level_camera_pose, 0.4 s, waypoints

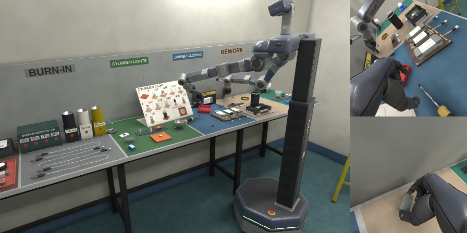R 430 694 2302, -23 97 10, 40 0 92, 24, tips 15 19 124, 15 72 125, 7 44 69, -10 40 61, -21 39 56. L 155 617 1871, 2 100 2, -87 3 -48, 37, tips 15 -11 124, 15 -83 125, 7 -44 74, -10 -40 66, -21 -39 60. Base. Camera 733, -1 36 93, 100 3 0
R608674825477597510540500592024t500500500i500500500m500500500r500500500l500500500 L539654718502600502413503452037t500500500i500500500m500500500r500500500l500500500 B500500500

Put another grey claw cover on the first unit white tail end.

R608656815476597504517500599010t501517496i502484496m500500496r500500497l500501497 L539654718503600503413504451037t499500500i500501500
